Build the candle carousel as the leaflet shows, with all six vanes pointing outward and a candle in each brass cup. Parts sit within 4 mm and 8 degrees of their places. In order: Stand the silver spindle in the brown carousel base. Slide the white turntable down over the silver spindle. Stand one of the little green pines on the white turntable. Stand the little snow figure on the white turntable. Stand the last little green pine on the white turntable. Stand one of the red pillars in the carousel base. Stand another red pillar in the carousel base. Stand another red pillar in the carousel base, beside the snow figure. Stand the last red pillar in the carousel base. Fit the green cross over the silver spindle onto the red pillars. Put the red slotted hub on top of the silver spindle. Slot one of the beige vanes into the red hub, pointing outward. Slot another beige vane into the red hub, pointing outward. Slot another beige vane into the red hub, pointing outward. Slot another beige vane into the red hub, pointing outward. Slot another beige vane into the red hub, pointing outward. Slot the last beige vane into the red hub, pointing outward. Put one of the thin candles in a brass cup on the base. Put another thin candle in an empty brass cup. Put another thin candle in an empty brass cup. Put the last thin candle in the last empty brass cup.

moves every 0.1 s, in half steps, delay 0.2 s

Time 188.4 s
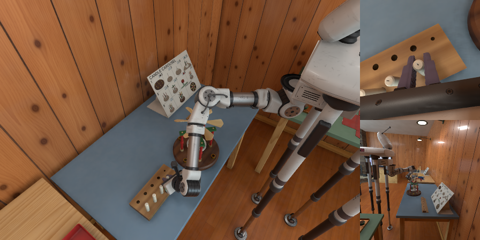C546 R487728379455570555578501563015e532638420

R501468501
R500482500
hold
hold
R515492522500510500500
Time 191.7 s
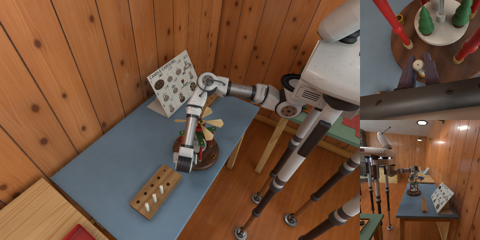C546 R512728412508570571599499489029e533639442

hold
R499496499
R499482487
R496464473500502500505
R495452463500506500500e500462465
R493452460500516500500e500460459
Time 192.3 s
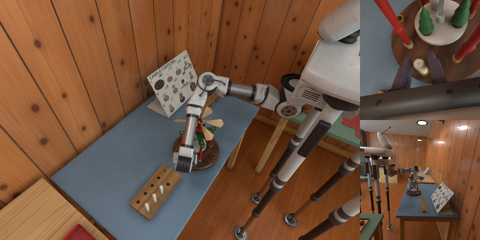C546 R512724409508570571599499489029e533637441

R484462457499536501500e497484459
R477476456496558501500e492516466
R473488460496570501500e493516460
R473490460496574501500e494516462
R473494460496576504500
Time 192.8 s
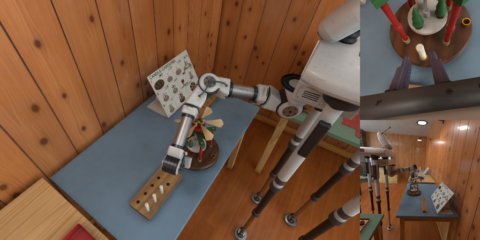C546 R507716398536572560586499450034e532635431

R474496461496576504500
R474496464498576504500
R474498461498576504500
R471498461498578504500
R469498461497578506500
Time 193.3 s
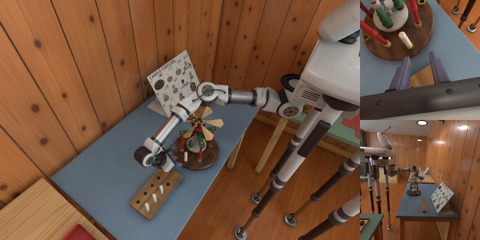C546 R501714389561574528543499410034e531642427

R466500461500578506500
R464500459500578506500
R460500458500578506500
R457500458500578506500
R454502458501576504500
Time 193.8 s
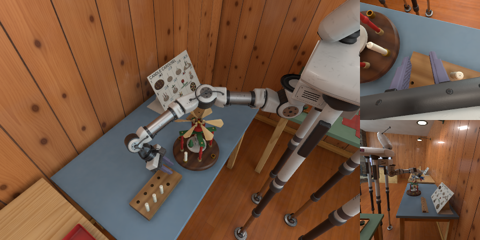C546 R491714378561577481470499405034e531646432

R454504458501572504500
R457510458503562503500
R463514464503552503500
R480522473501534501500
R495526483500518503500
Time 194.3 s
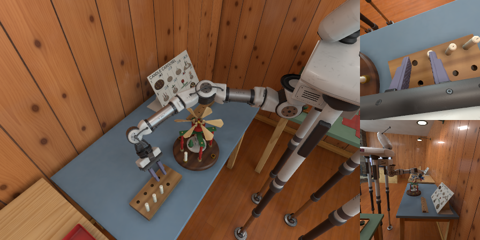C546 R481716368541579454425501434034e532647438

R503520492
hold
hold
hold
R506520492
R512540483
